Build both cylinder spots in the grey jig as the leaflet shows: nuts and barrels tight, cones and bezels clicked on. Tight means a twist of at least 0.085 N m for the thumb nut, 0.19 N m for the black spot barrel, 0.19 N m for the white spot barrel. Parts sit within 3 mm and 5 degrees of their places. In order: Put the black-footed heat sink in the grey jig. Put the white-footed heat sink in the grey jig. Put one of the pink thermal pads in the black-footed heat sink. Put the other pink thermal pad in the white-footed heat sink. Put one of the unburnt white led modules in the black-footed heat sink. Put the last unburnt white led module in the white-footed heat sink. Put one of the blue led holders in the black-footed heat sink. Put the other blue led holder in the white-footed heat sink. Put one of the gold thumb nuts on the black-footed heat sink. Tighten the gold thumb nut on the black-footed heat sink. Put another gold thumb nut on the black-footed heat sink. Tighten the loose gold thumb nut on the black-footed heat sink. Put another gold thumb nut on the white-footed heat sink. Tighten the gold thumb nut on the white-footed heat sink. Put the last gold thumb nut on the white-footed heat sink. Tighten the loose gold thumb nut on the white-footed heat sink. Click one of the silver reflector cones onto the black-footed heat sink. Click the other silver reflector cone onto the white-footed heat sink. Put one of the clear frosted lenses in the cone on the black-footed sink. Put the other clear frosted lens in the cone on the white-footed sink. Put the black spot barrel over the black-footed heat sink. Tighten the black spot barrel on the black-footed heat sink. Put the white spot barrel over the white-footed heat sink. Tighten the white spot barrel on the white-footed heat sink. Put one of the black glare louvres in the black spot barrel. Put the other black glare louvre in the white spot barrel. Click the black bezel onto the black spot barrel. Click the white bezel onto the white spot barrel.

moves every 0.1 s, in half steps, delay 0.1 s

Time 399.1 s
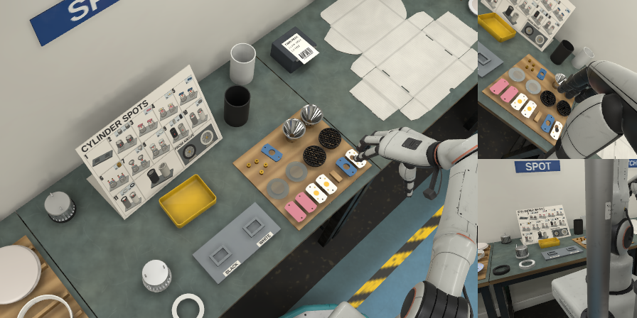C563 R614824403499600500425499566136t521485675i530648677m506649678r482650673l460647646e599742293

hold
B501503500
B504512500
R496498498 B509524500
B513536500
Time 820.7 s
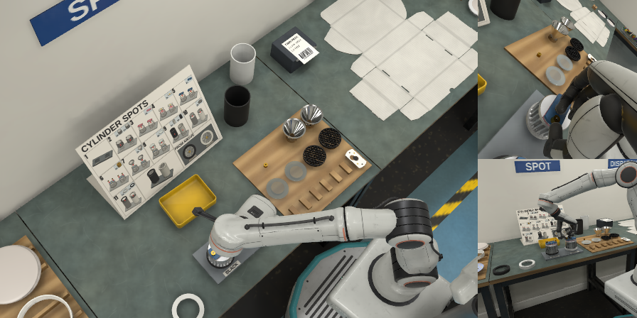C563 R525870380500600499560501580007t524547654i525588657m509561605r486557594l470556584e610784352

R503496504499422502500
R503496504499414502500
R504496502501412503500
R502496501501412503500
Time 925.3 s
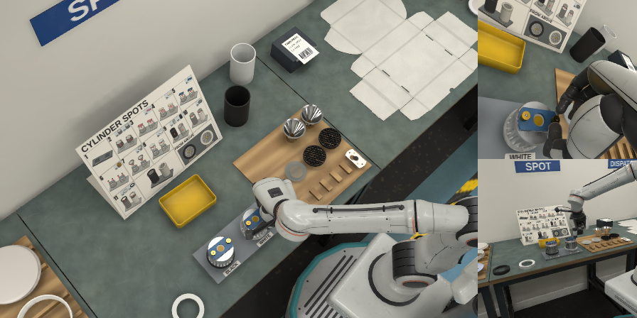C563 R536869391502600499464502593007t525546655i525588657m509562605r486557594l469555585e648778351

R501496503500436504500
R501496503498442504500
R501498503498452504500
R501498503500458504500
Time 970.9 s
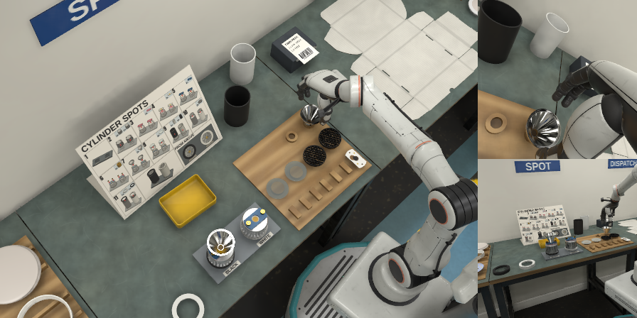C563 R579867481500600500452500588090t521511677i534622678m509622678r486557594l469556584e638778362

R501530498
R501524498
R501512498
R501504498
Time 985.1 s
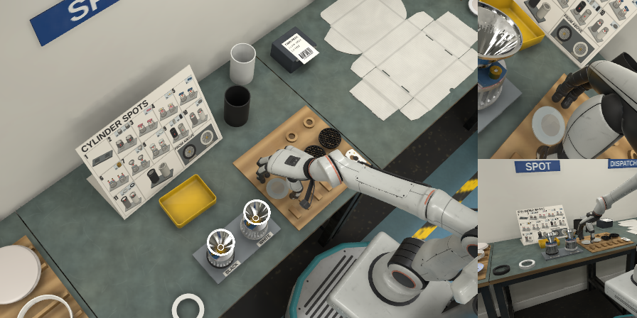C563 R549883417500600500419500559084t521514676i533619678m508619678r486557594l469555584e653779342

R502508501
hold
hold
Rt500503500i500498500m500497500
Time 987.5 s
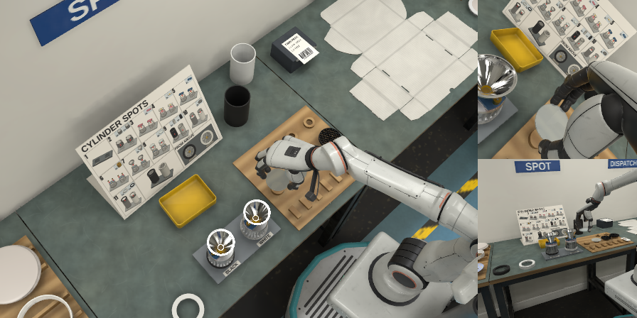C563 R546859413500600501413500550065t521524676i534610678m509610678r486560580l469560572e658780339

R446442435500484500500
R441458428500484500500
R438470425497482501500
R437482422497482501500
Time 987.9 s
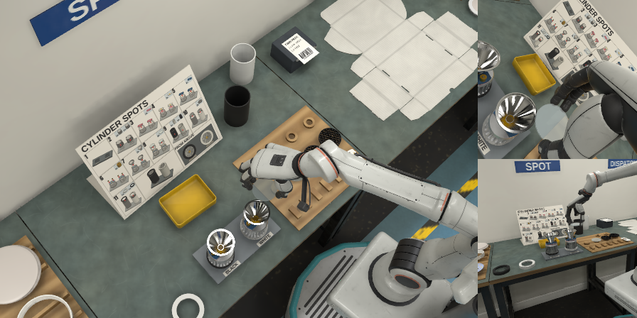C563 R534847398501600502408500538065t521524676i534610678m509610678r486560580l469560572e659780343

R435490421497484501500
R434498419497484501500
R436502419497482501500
R440508426498484504500
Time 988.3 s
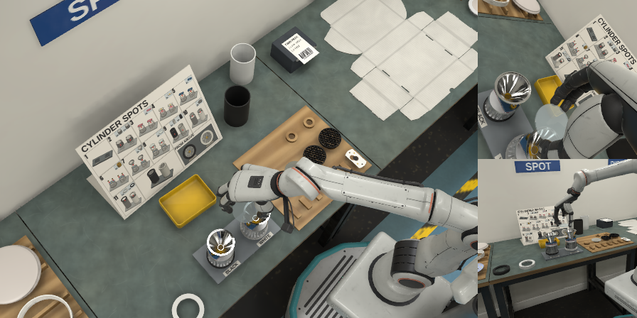C563 R520845381502600502404501527065t521524676i534610678m509610678r486560580l469560572e653778348

R444510432498486504500
R454510443496488503500
R464510454496490503500
R475508468498492504500
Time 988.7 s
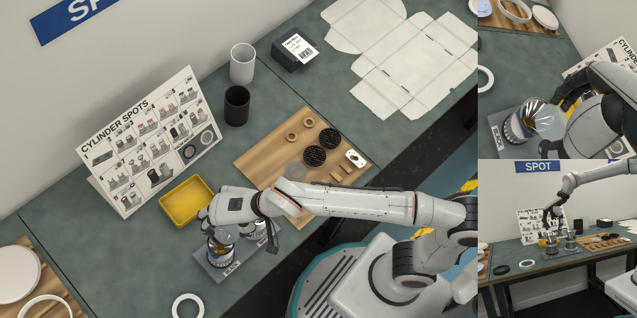C563 R508847367501600502401501517065t521524676i534610678m509610678r486560580l469560572e644778351

R485504480
R493502490497498501500
hold
hold
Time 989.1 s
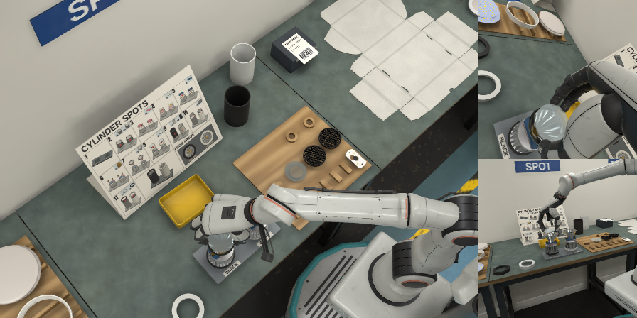C563 R505849363501600501401501514065t521524676i534610678m509610678r486560580l469560572e641778352

hold
hold
hold
R503496504
hold
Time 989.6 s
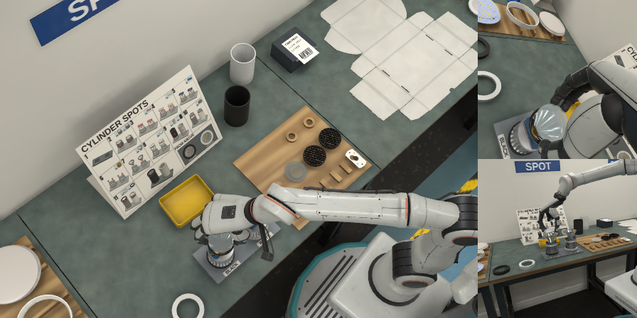C563 R505849363501600501401500514065t521524676i534610678m509610678r486560580l469560572e641778352

hold
hold
R501506503490500502500
R502514505480500504500
R504518506479500503500
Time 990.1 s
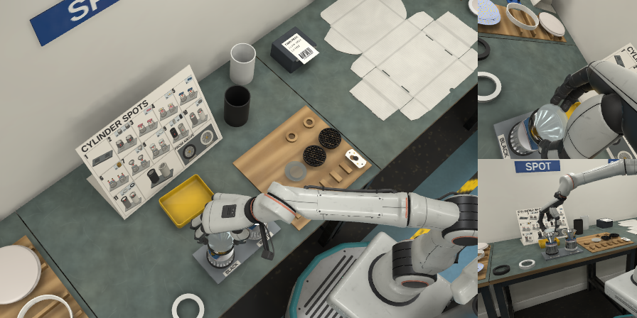C563 R505849363500600498401500514065t521524676i534610678m509610678r486560580l469560572e641778352

R502514505481500502500
R503512504488500501500
R504510502
R502504501
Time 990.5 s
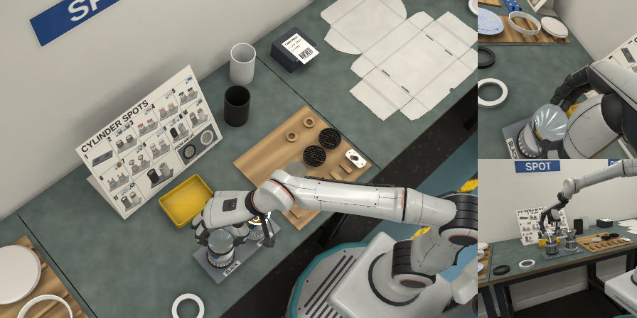C563 R505853363498599485401500513065t521524676i534610678m509610678r486560580l469560572e640778352

R504502502
R503502504
Rt501507499i499496499m500496499r500501499
Rt500502500i500499500m500499500
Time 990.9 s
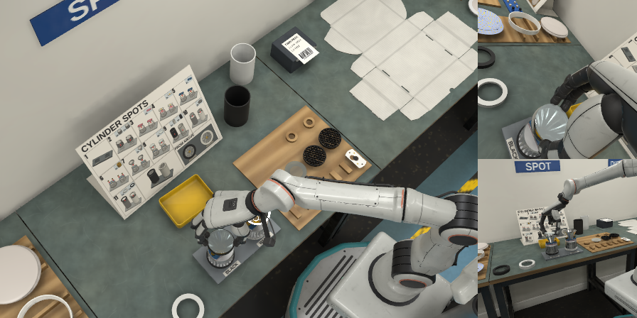C563 R505853364498599485401500513065t521524676i534610678m509610678r486560580l469560572e640778352

R504500502t500499500i500501500m500501500r500499500
Rt500499500i500501500m500501500r500499500
Rt500498500i500502500m500502500
Rt500498500i500502500m500502500
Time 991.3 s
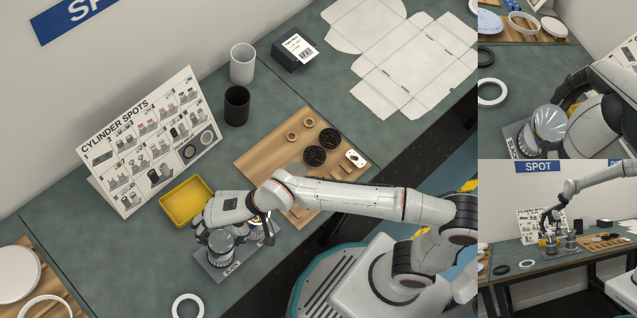C563 R505853364498599485401500513068t521522677i534611678m509611678r486559580l469560572e640778352

Ri500502500m500502500
Ri500501500
Rt500497500i500502500m500503500
R502494501i500502500r500497504l501497504
R502490501r500498509l500498504
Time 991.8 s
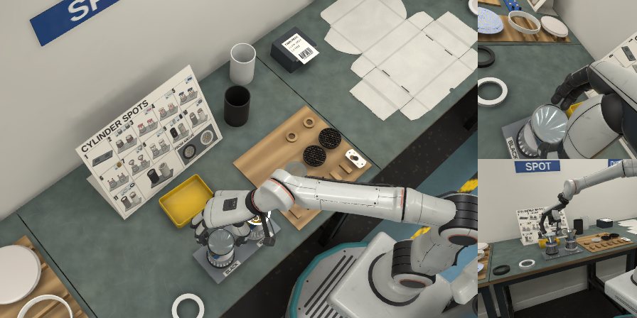C563 R505853364498599485401500513075t521519677i534614678m509615678r486559580l469560573e640778352

R502486501r500499507l501497507
R502486501r500500504l501499504
R502490501r500500503
Rr500500503l500500502
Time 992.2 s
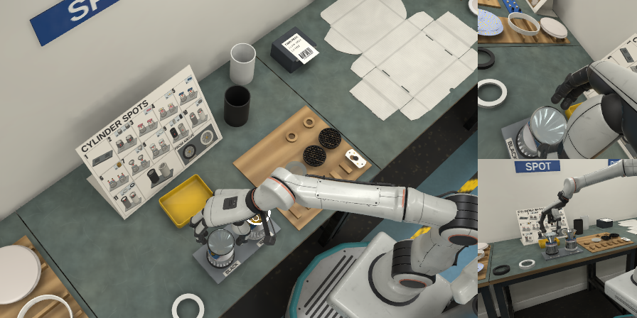C563 R505851364498599485401500513077t521518677i534615678m509616678r486557588l469556579e640778352

Rr500500503l500500502
Rr500500503l500500502
R504498502t500497500i500503500m500502500r500500503l501500502
R511494510500504500500t500496500i500504500m500503500l501500502
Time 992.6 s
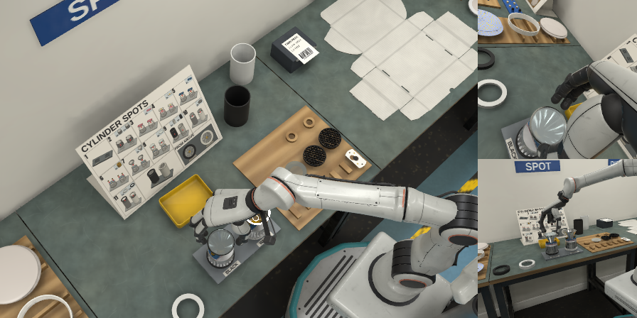C563 R505851364498599485401500513077t521518677i534615678m509616678r486557592l469556582e640778352

R519490520500506500500m500503500
R532488535502508501500l500499502
R544490552503512499500
R558492565504516500500
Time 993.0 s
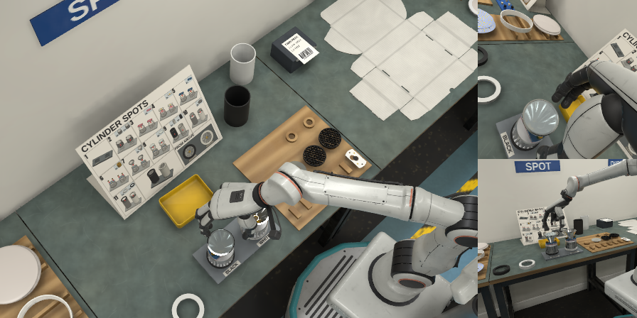C563 R510849370497599486402500518084t521514677i534619678m509619678r486557594l470556584e644778351

R566494572505518498500
R572498578505518498500
R571502579506520496500
R572504582506520496500
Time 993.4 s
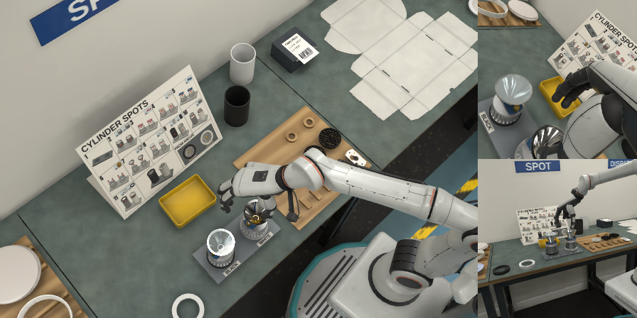C563 R524849386495599489405499532084t521514677i534619678m509619678r486557594l469555585e654779347

R572508582506520496500
R571512579507520494500
R569516579505518494500
R571520579505520494500
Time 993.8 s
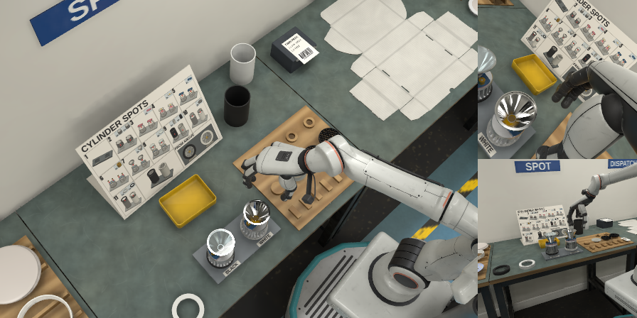C563 R539851403496600493411499546084t521514677i534619678m509619678r486557594l469555585e659780340

R568524580507520494500
R567534578507520494500
R565542574507520494500
R559552567506518496500
